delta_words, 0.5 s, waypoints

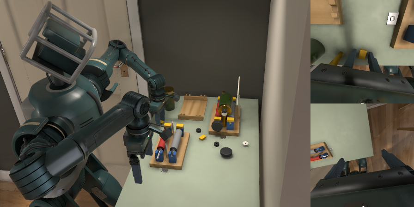R -96 687 762, 0 100 -1, -23 -1 -97, 110. L -61 940 1339, -1 100 0, -44 0 -90, 36. Base. Camera 957, -5 53 85, 100 9 0

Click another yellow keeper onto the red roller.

R right 0 L up 1 close 36 B500500500
